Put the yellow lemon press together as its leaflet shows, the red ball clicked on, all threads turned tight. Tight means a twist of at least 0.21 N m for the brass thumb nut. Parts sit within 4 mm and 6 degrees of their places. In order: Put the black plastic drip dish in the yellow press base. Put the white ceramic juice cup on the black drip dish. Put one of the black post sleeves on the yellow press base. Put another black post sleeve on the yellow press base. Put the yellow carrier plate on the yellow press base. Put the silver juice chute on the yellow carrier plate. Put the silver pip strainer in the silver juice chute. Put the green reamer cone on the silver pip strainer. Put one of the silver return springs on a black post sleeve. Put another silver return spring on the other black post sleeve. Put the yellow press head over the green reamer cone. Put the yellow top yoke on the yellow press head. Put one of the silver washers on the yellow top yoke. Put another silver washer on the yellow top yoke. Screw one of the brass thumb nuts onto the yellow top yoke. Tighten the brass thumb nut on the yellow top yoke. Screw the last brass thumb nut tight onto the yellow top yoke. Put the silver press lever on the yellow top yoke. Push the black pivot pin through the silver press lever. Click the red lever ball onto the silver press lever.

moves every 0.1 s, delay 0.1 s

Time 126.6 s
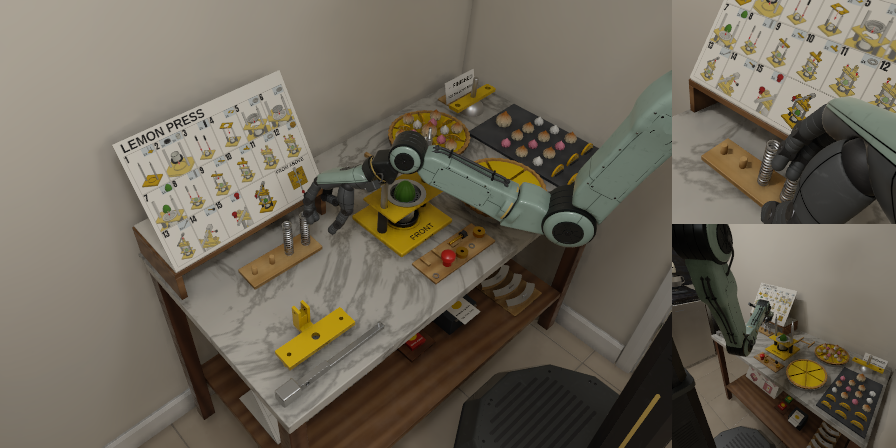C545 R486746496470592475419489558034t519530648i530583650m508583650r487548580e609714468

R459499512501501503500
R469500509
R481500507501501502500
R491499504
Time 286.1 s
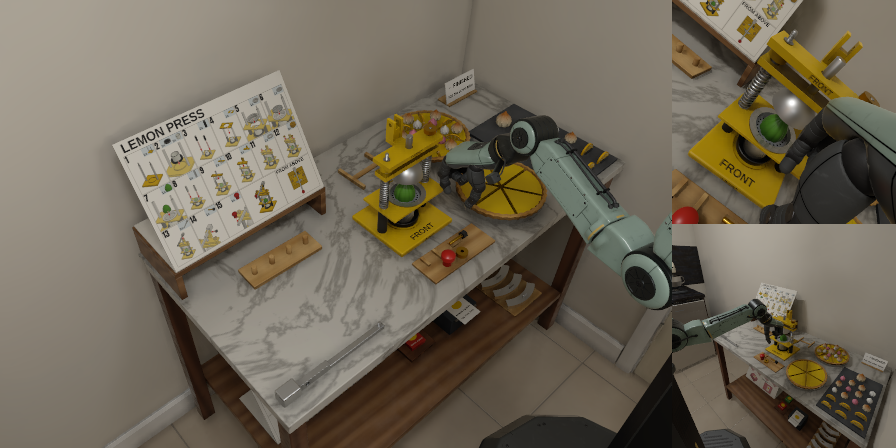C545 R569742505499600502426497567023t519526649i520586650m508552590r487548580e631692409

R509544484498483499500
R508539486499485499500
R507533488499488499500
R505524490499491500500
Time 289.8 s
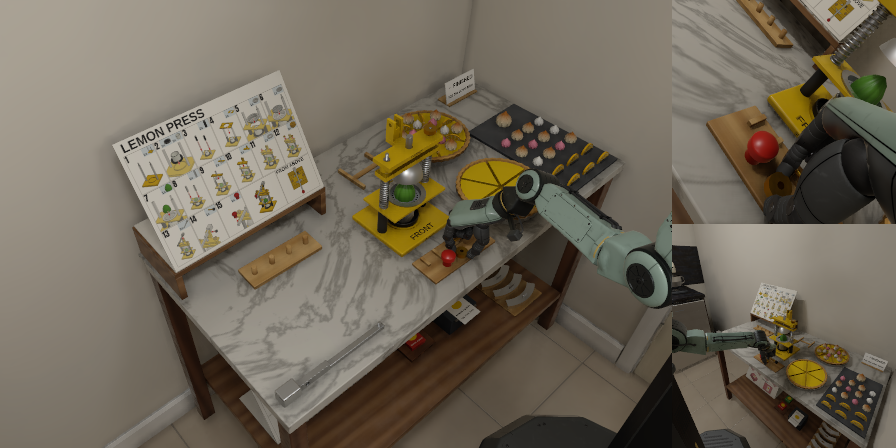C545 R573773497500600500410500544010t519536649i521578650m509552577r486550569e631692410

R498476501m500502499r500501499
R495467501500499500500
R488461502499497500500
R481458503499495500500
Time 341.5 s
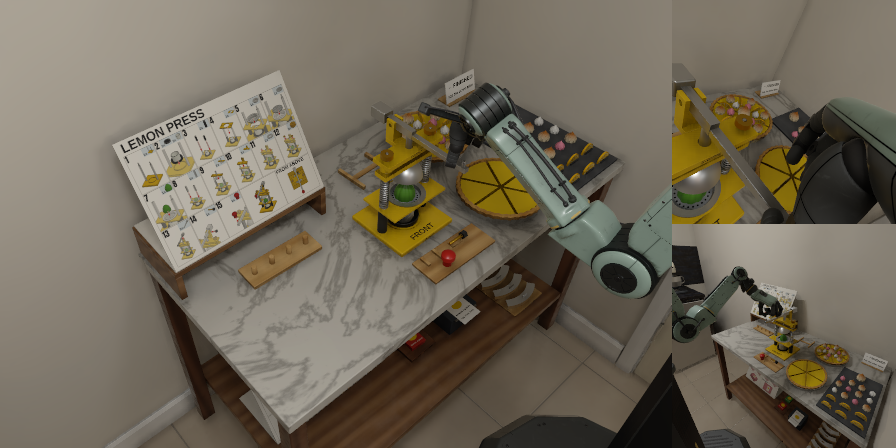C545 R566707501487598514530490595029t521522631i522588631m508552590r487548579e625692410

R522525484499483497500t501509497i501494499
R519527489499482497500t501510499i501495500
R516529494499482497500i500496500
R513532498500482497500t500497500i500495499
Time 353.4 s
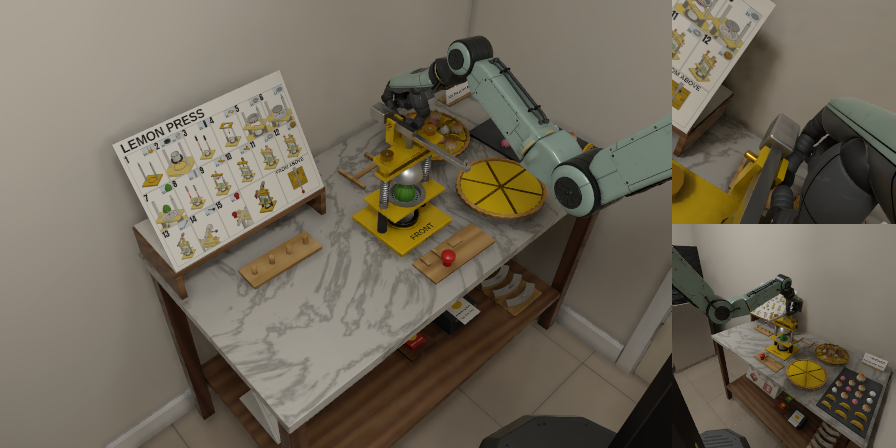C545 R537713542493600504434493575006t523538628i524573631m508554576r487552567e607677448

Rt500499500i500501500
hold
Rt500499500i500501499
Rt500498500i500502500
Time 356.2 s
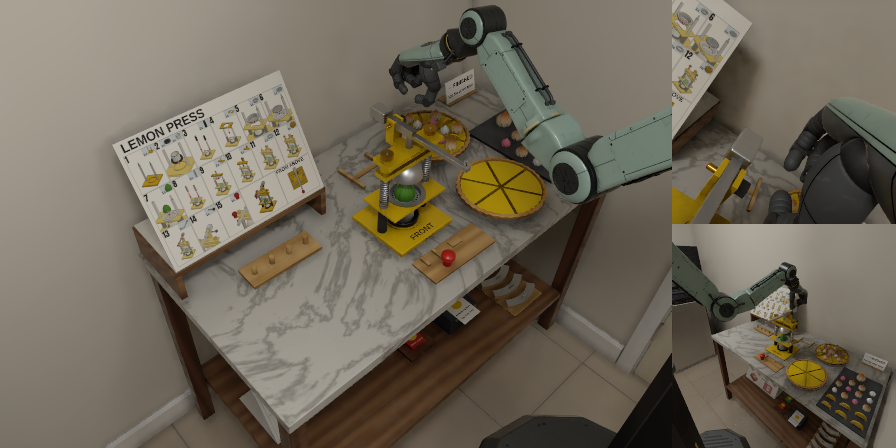C545 R542699545494600504434493575016t522532632i523582634m508552593r487548579e607674453

Rt499465514i504539511m498560551
Rt498472504i506525502m498558532
Rt497485499i507510499m503541510
Rt498492499i505503500m503521501
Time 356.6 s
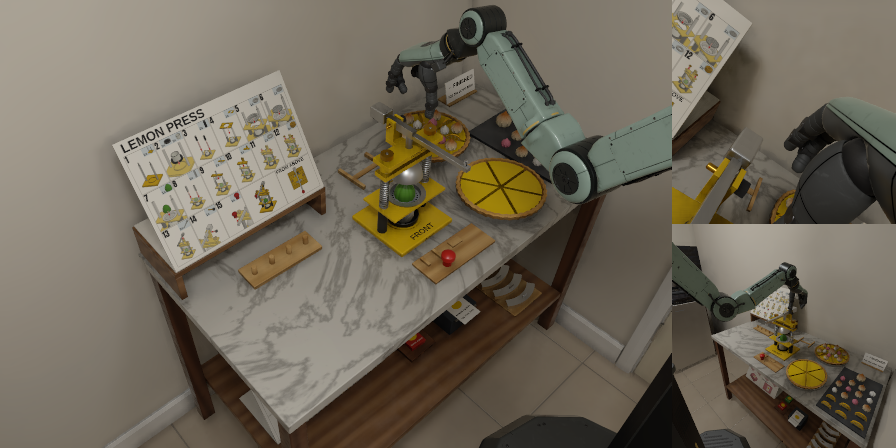C545 R542699545494600504434493575105t521493649i527623650m505611650r487548579e607674453

Rt499496499
Rt499503500i501499500m501500499
R503501497t500508501i500497500m500494500
R508502492500500499500t500510501i500494500m500490500
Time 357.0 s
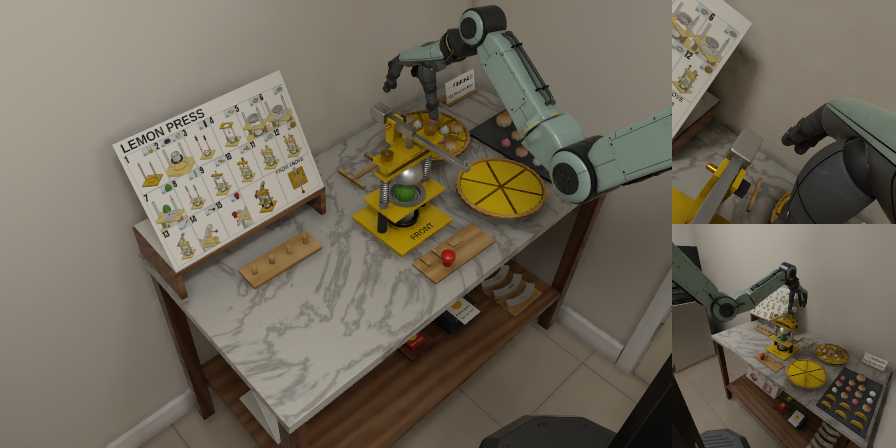C545 R542699545493600504434493575113t519490648i531622650m508624650r487548579e607674452

R515504485499500499500t500510500i500494499m500489500
R523506477499500499500t500510500i500493499m500489500
R529509470498499498500t500511500i500493499m500489500
R533510466498499498500t500511500i500492500m500489500
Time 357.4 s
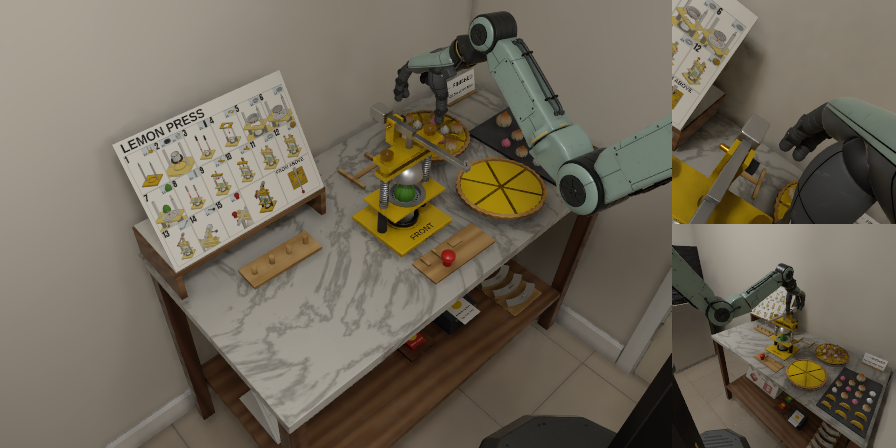C545 R550701538495600503434494575089t520503649i530612650m508610650r487548579e613680444

R535512465497500497500t500511500i500490500m500489500
R535513464497500497500t500511500i500489500m500489500
R535515465497499497500t500510500i500489500m500489500
R535517465496499497500t500508500i500489500m500495500
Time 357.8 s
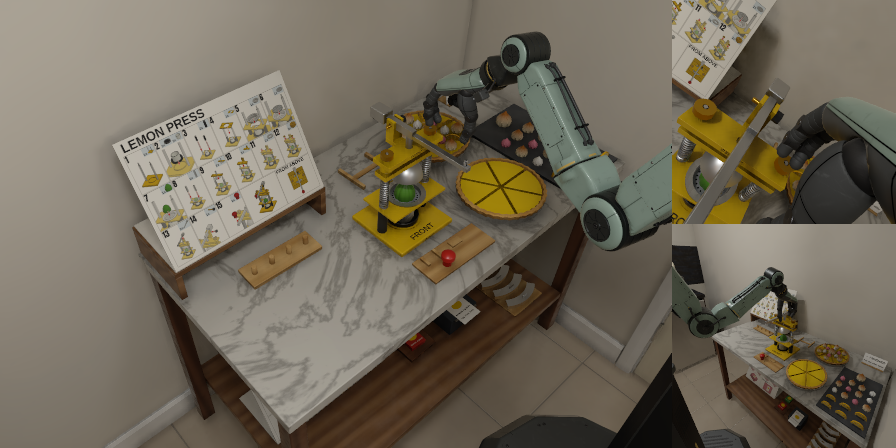C545 R567707520499600500433499575059t520518649i530598650m508594650r487548579e622688430

R533520466496499497500t500501500i500495500m500495500
R532523467496499496500t500502500i500495500m500498500
R529528469496500496500t500501500i500499500m500498500
R526533471495500496500t500499500
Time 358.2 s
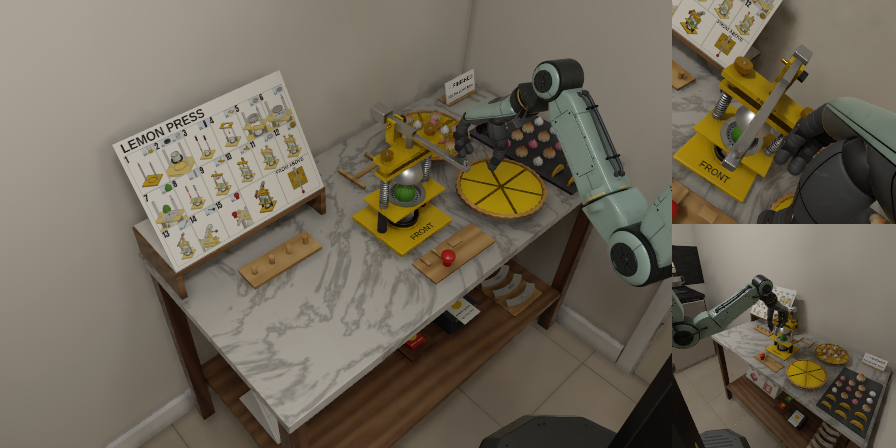C545 R579715507503600496433505574050t520521649i530591650m508590650r487548579e630692415

R518539474495500496500t500499500i500499500
R508544478497500497500t500501500
R495546483
R484545486501499500500
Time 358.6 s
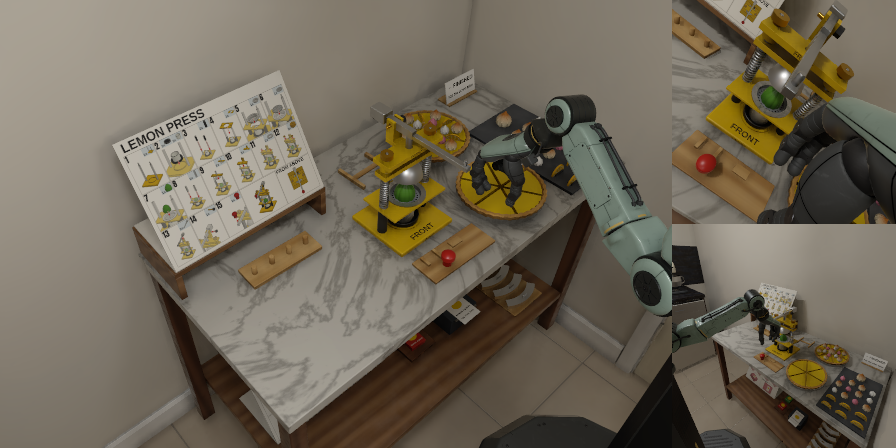C545 R586733496507599490434512574049t520521649i530590650m508590650r487548579e634693403

R474542488503498502500
R469539490505499503500
R468535492505499504500
R470529494505499504500
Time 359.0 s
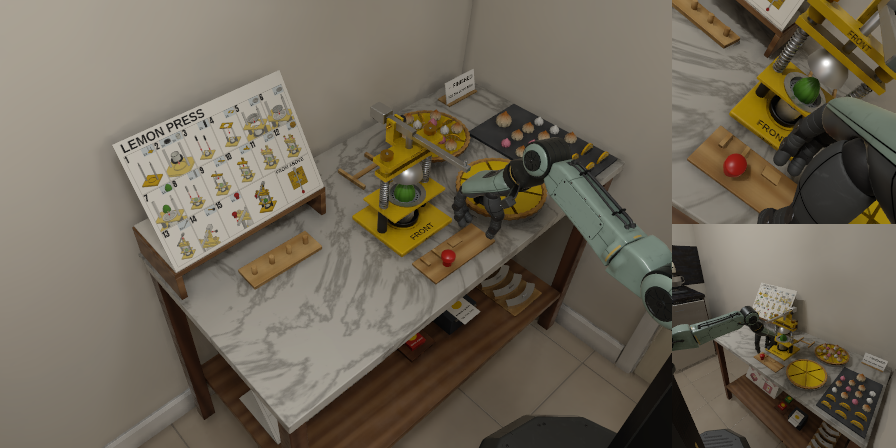C545 R572753491504600495432507573048t520523649i530590650m508590650r487548579e635693400

R475521497505499504500
R483513498
R491506499502500502500
R496502500
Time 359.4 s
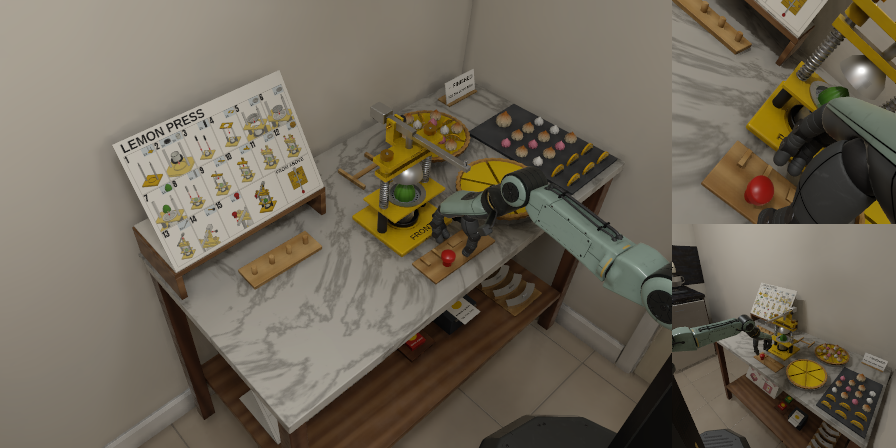C545 R565760490502600499431502572048t520523649i530590650m508590650r487548579e635693400

R499500500
hold
hold
R500503501
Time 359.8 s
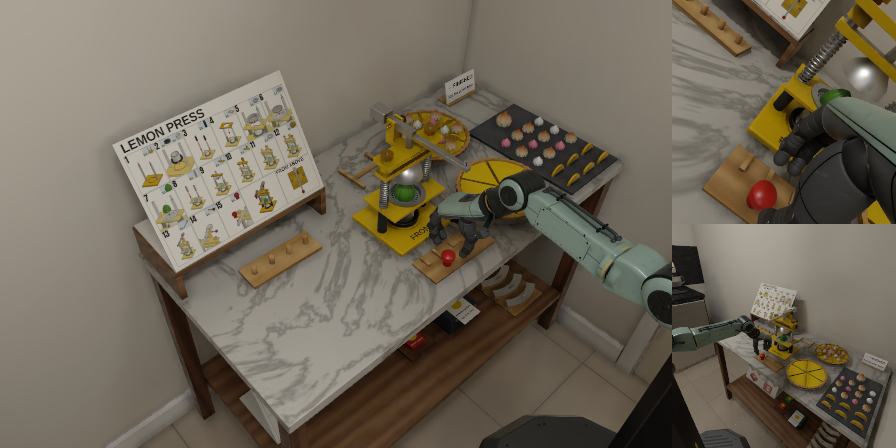C545 R564760490501600500431500572048t520523649i530590650m508590650r487548579e635693400

R500508501
R499513500500500501500
R499517500
R500516500
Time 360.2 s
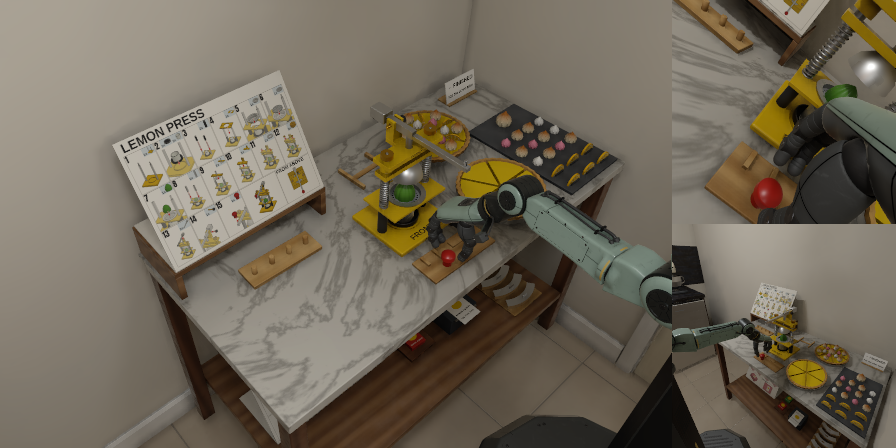C545 R564766490500600500431500572048t520523649i530590650m508590650r487548579e635693401

R500513500
R500508500
hold
hold
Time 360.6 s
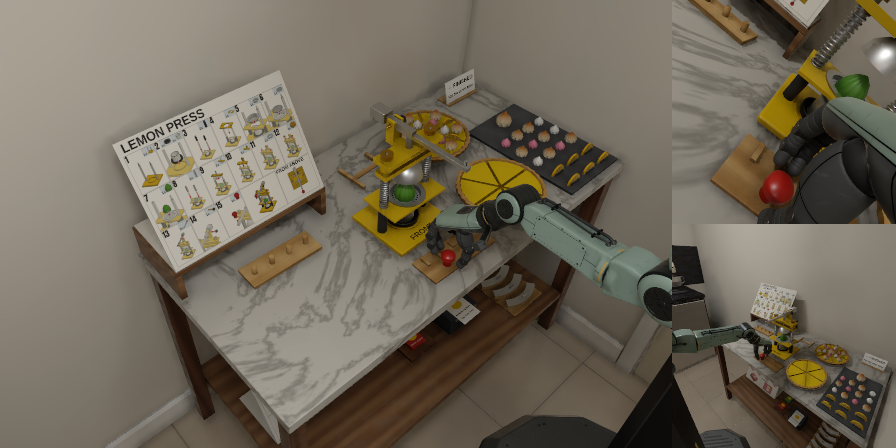C545 R564769491500600500431500572048t520523649i530590650m508590650r487548579e634693402

Ri500499500
Rt500504500i500495500m500496500
Rt500508500i500492500m500492500
Rt500510500i500490500m500490500
Rt500511500i500489500m500489500
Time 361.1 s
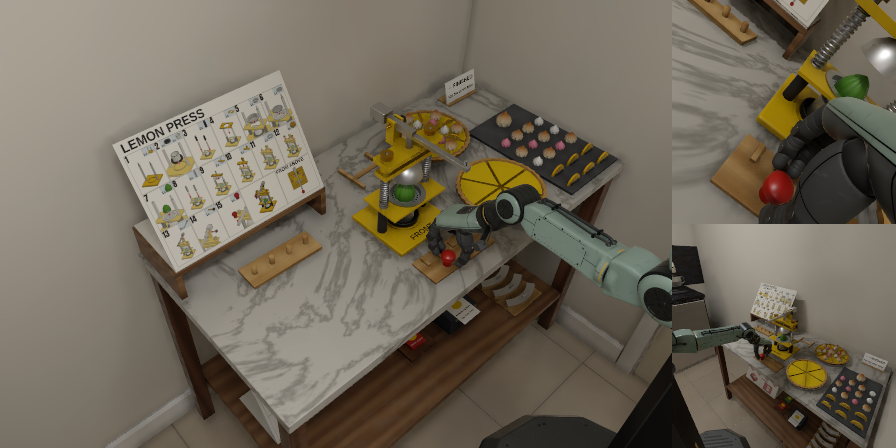C545 R564769491500600500431500572034t520529649i530582650m508583650r487548579e634693402

Rt500504500i500494500m500495500
Rt500499500i500499500m500495500
Rt501509497i500495498m500497498r500500499
Rt502522493i499489496m500492496r500500497
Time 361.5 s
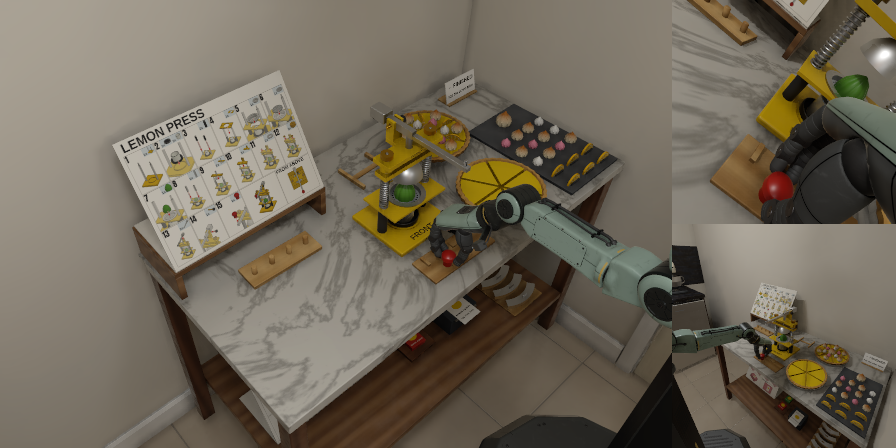C545 R564769490500600500431500572026t520532649i531577650m508577650r487548579e634693402

Rt503529491i498487496m499490495r500500496
Rt502523493i498489496m499491496
Rt502523493i498488496m499490496r500500497
Rt502523493i498487496r500500497
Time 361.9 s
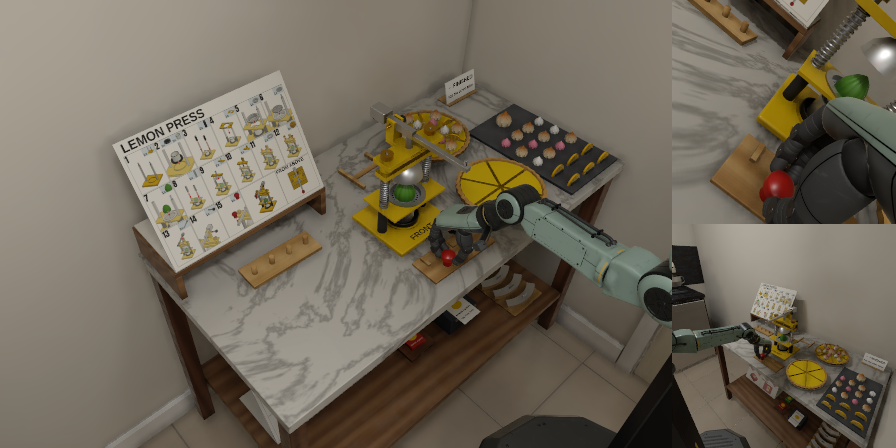C545 R564769490500600500431500572024t520534648i531578650m507577649r487548575e634693402

Rt502524492m500489496r500500497
Rt502525492i498486496r500501497
Rr500501497
Rt503526492r500501497
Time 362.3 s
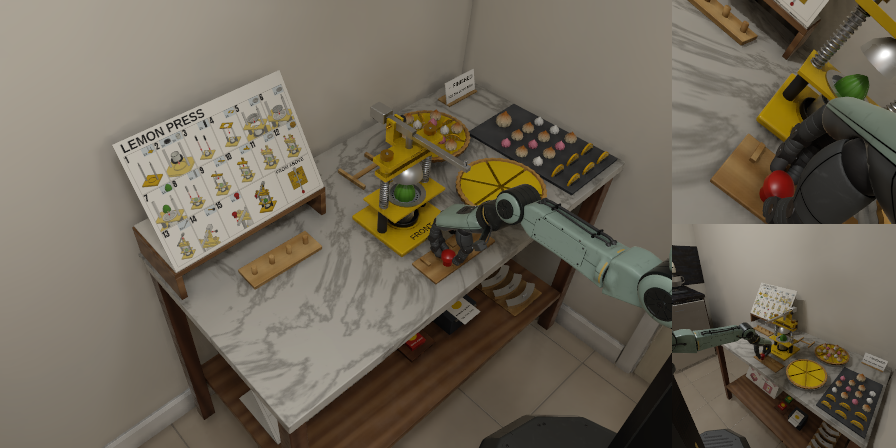C545 R564769490500600500431500572024t519534648i530578650m508577649r487549571e634693402

Rt503527491i498485495m500488495r500501497
R500495500
R500489500t503528490i498484495m500487495r500502498
R500481500
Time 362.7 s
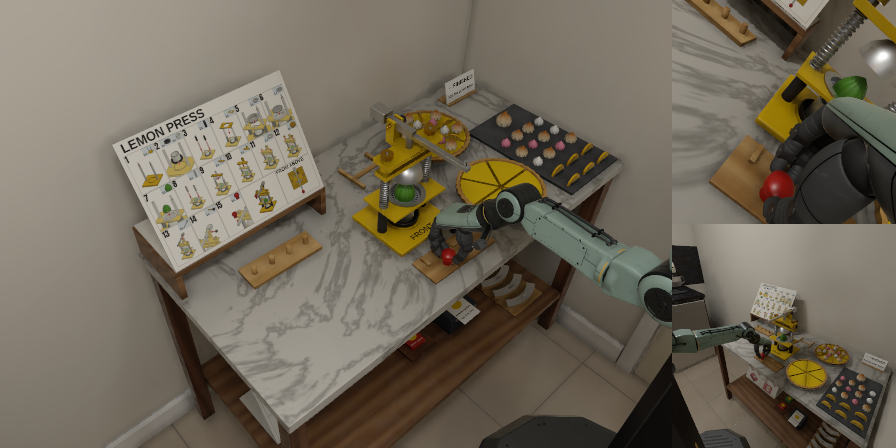C545 R564767491500600500431500572024t520535648i531577650m508577649r487551568e634693401

R501472499t503529490
R505467498501499501500t503531489i498483495m499486494
R511465498502499502500
R524469496505500505500t504531489
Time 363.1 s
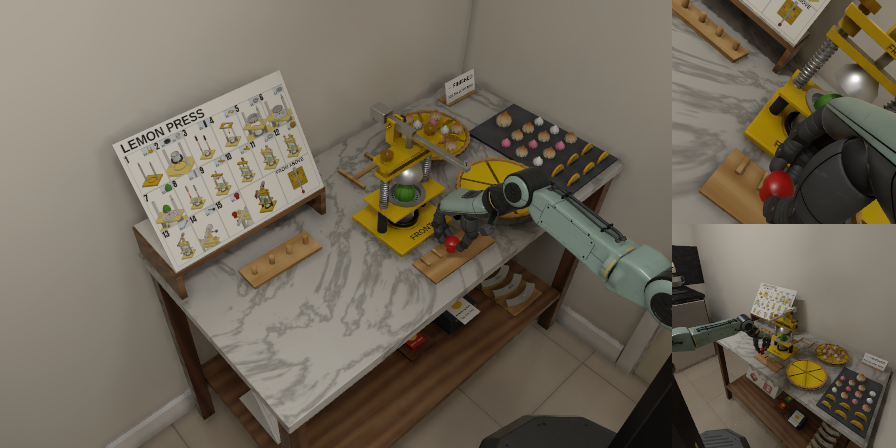C545 R566753490498600502430497572023t519535648i531577650m508577649r487552567e637693397

R538475493507500508500t504530489
R540472494506500507500
R533464498504500503500
R523458503500500499500t504529490
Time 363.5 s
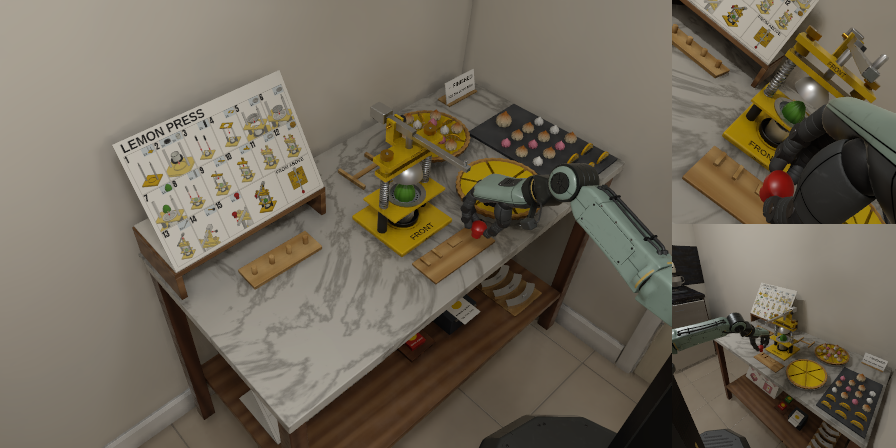C545 R581739488489599511431484571023t520535648i532577650m508577649r487552567e641691383

R513455508496500496500
R506452511493500493500
R503451512492500492500t503528491i497484495m500487495
R499450512492500492500
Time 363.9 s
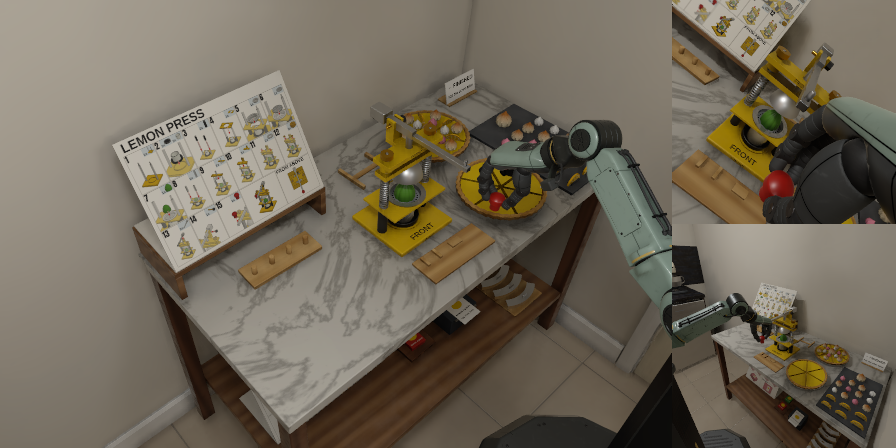C545 R585719491496600504430495572023t520535648i531577650m508577649r487552567e637693394

R494450513492500492500
R485453513493500494500t503527491i497485495m499488495
R476458513496500496500
R469471510499500499500t503526491
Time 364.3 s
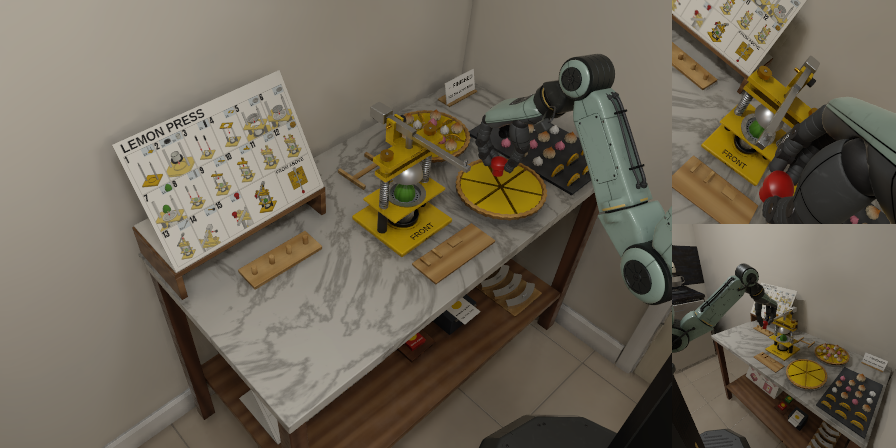C545 R580699496505600495431507572023t520534648i530577650m508577649r487552567e628691417

R466485506503500503500t504527491
R472496503504500505500
R481500501504500504500t504528490i498484495
R490501500
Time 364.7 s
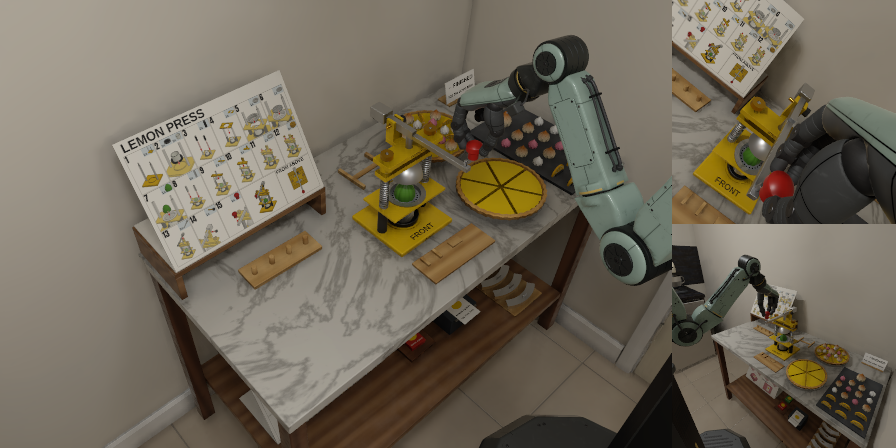C545 R567695499500600500430500572023t520535648i530577650m508577649r487552567e624690421

R496501500501500502500
hold
hold
hold
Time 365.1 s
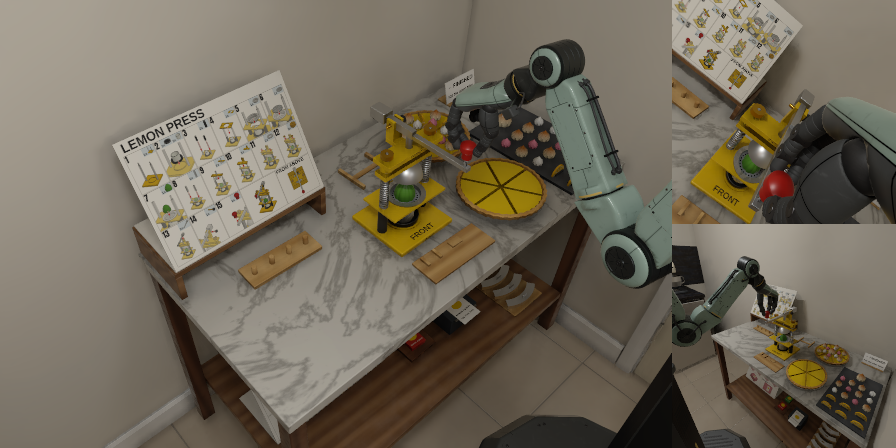C545 R567696499499600500430499572023t520535648i530578650m508577649r487552567e624690420

R501500500499500501500
R501501501499501501500
R501503502499501501500
R500505501
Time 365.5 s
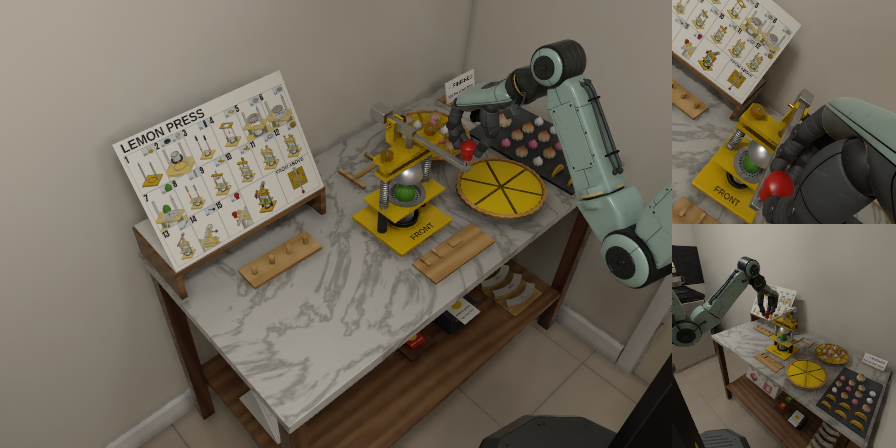C545 R567696499498600499431499572023t520535648i530578650m508577649r487552567e625690420

R500505500
R500505499
R500505499
R500505500
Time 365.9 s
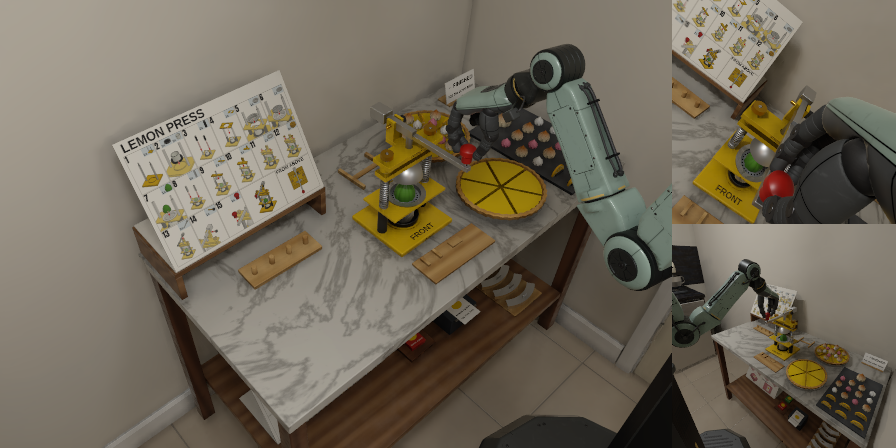C545 R567699499498600499431499572023t520535648i530578650m508577649r487552567e625691419

R500505500
R500506500
R500506500
R500505500t502528490
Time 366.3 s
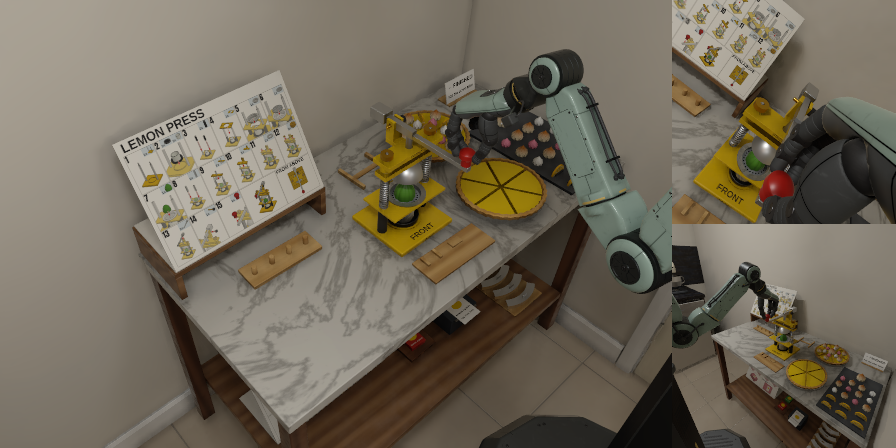C545 R567701499497600499431499572023t520535648i530578650m508577649r487552567e626691417

R500506500
R500506500
R499506500
R499508500i498483494m500488495
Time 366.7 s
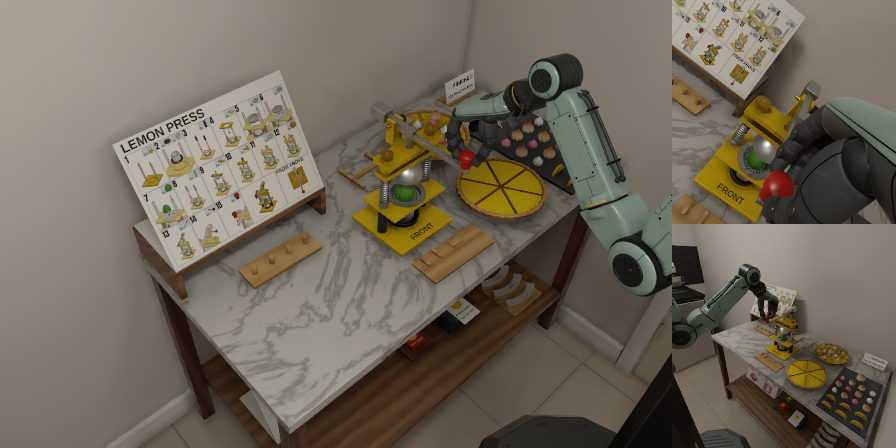C545 R567702499497600499431498572023t520534648i530577650m508577649r487552567e626691416

R499509500t503529489
R500510500t503531489m500487495
R500510500
hold
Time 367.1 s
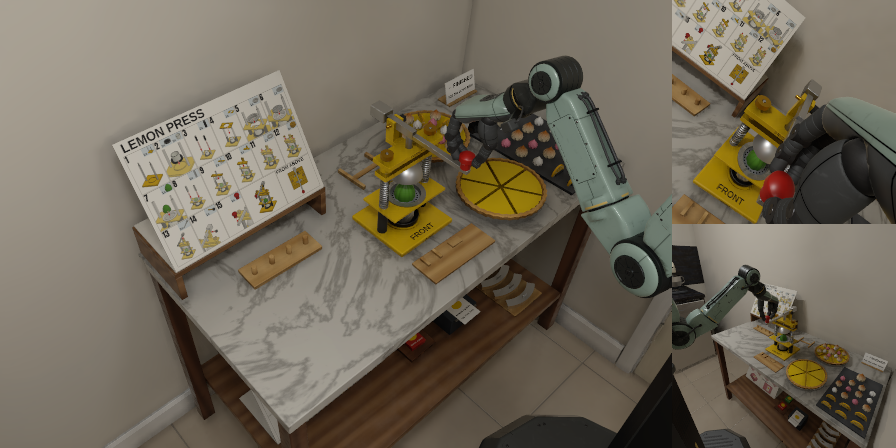C545 R567703499497600500431498572023t520534648i531576649m508576648r487552567e627691416

hold
R499506500
R499504500
R498501500
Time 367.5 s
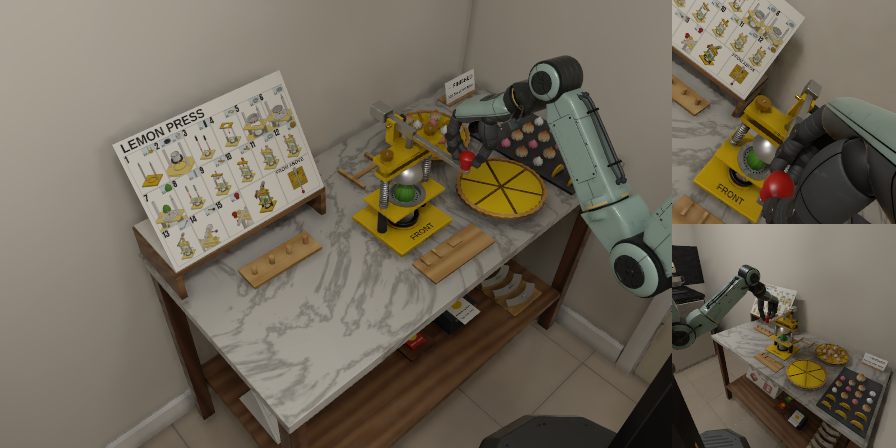C545 R567703499497600500431498573023t520534648i531576649m508576648r487552567e627691416

R498498499
R498495499
R499493500
R499493500
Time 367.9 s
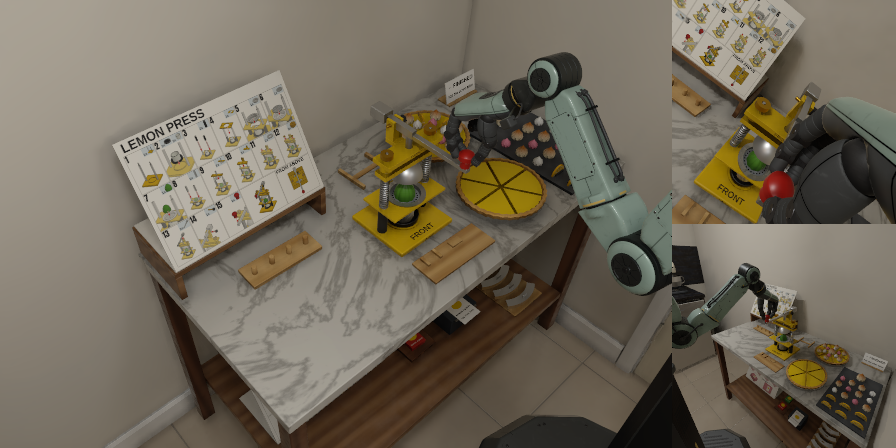C545 R566701499497600499431499573023t520534648i531577650m508576649r487552567e626691417

R499494499
hold
R500498500m499486494
hold
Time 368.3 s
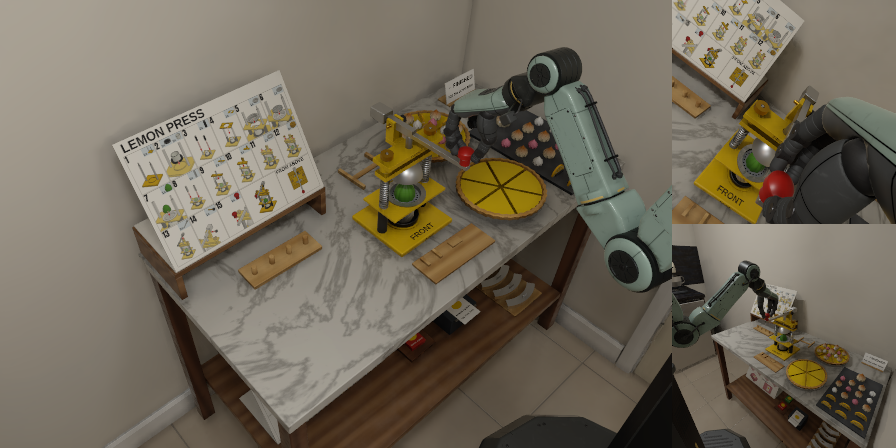C545 R566699499498600499431499573023t520534648i531577650m508577649r487552567e625691418

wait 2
R500501500t503530490
R500502500
R500503500
R500504500t502523493i498488497m500490496
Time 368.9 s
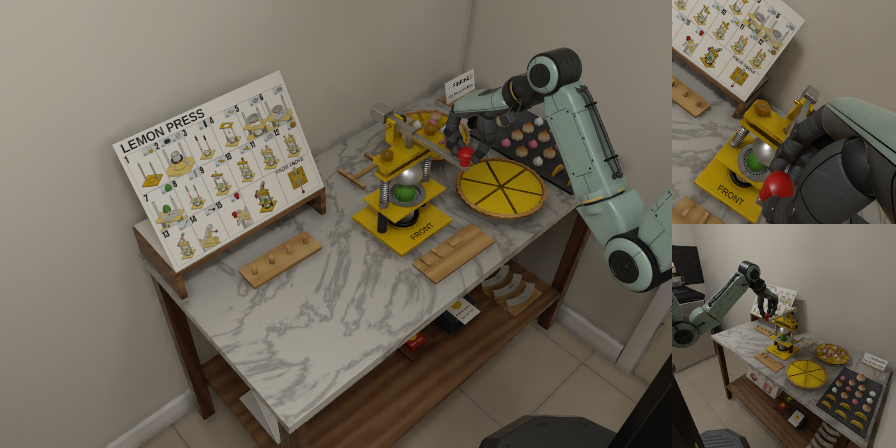C545 R566700499498600499431499572023t520534648i531577650m508576649r487552567e625691418

Rt501508498i499496499m500496499
Rt500500499i500501500m500501500
Rt500500499
Rt500500499i500501500m500501500
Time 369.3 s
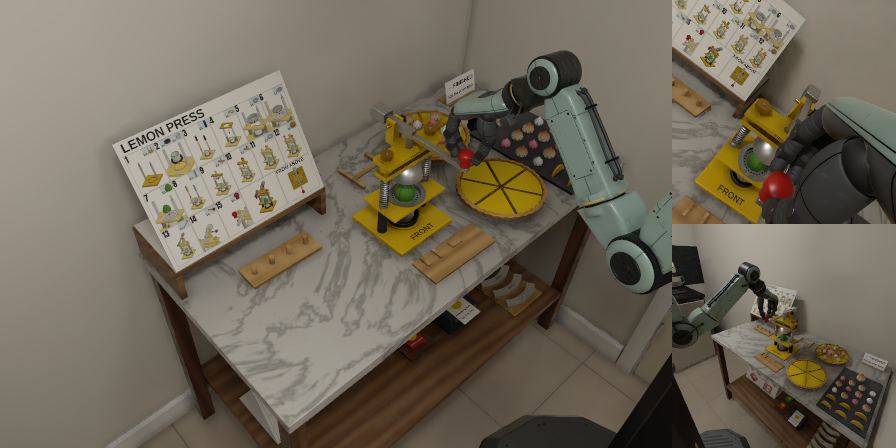C545 R566701499498600499431499572027t520532648i531578650m508577649r487552567e626691417

Rt500501500i500501500m500501500
Rt500498500i500503500m500504500
Rt500495501i500507500m500508500r500499503
Rt500494500r500499506
Rt500496500r500499506
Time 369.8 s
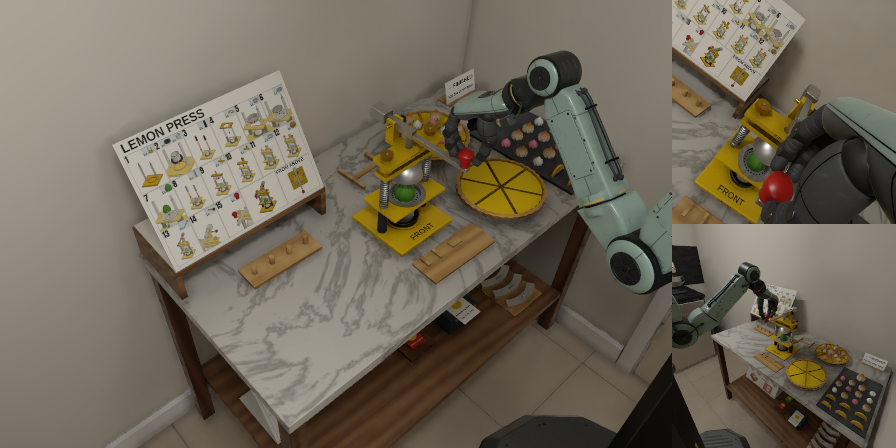C545 R566701499497600499431499572036t519528648i531583650m508583649r487551569e626691417

Rt500499500r500499507
Rr500499506
Rr500498505
hold
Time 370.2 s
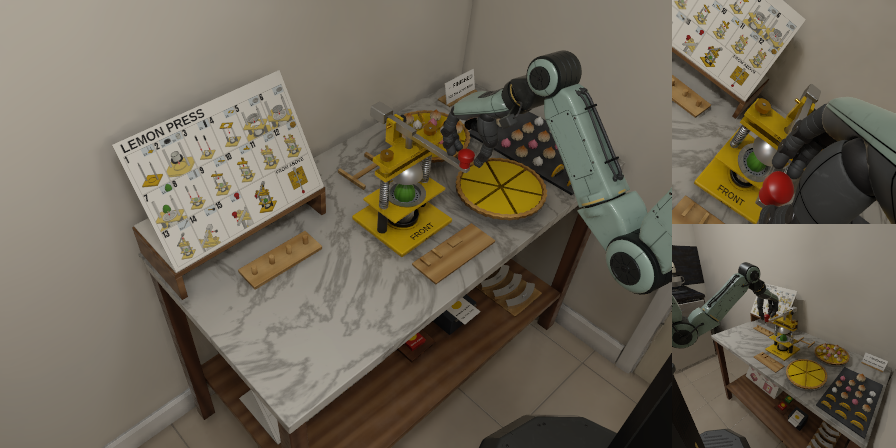C545 R566701499497600499431499572041t519526648i531586650m508586649r487550577e626691417

Rr500499502
Rr500500501
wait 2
R500495500
R500489500
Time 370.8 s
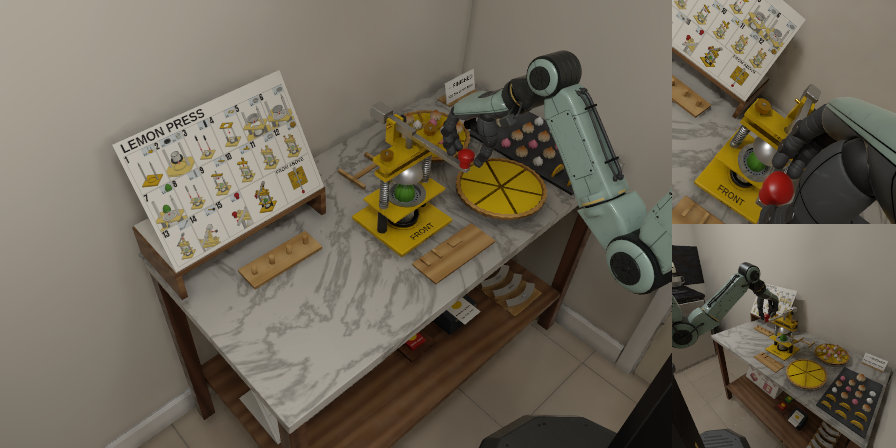C545 R566701499498600499431499572040t519526648i531586650m508586649r487548580e626691418

R500481500
R500475500t500498500i500502500m501502500
R500472500t500495500i500506500m501506500
R500473500t500491500i500509500m500509500
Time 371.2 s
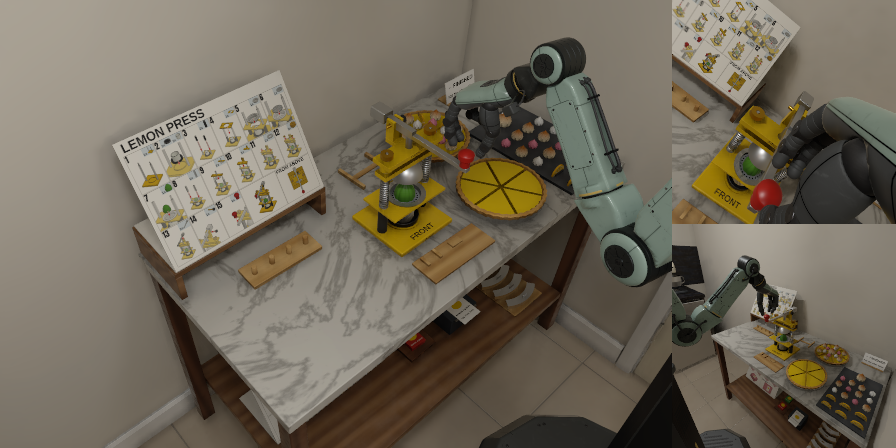C545 R566692499497600499431499572042t519525648i531587650m508587649r487548580e623690423

R500479500t500489500i500510500m500510500
R500486500t500490500i500509500m500509500
R500493499
hold
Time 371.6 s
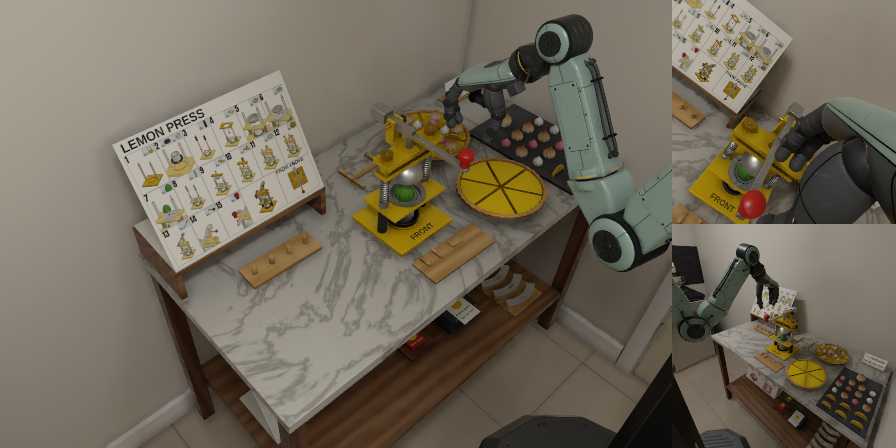C545 R566683499497600499431499572067t519513649i531599650m508599649r487548580e620688428

hold
hold
hold
hold
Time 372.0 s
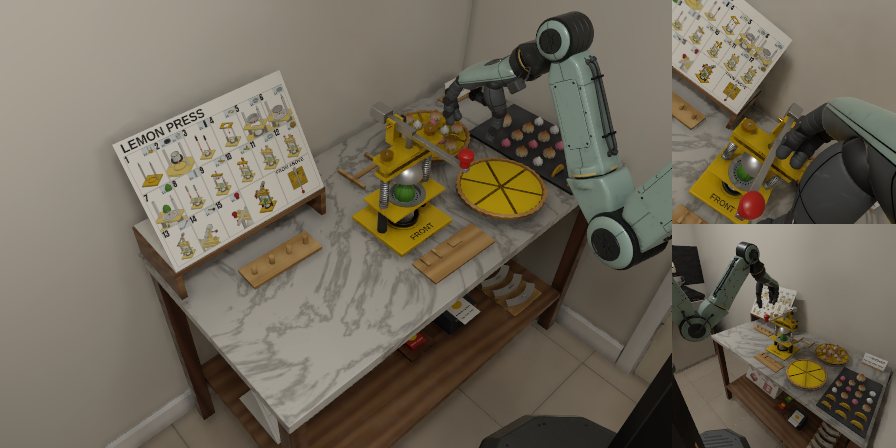C545 R566683498497600499431499572069t519512649i531600650m508600649r487548580e620688428

hold
hold
hold
hold
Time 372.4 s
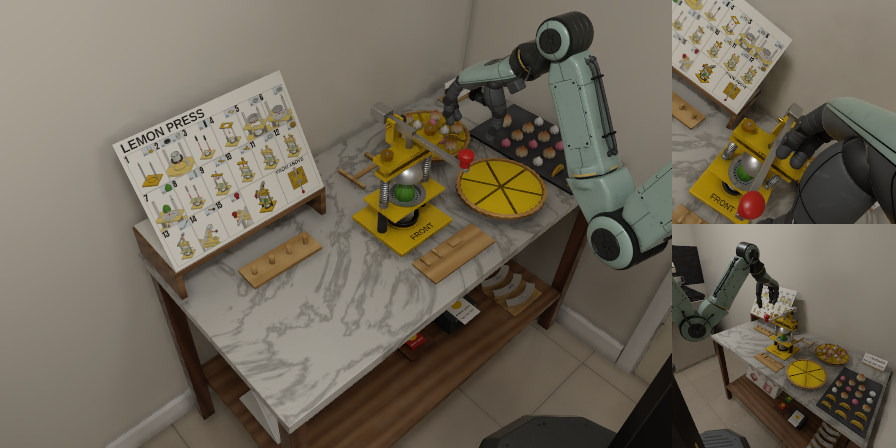C545 R566683498497600499431499572069t519512649i531600650m508600649r487548580e620688428

done
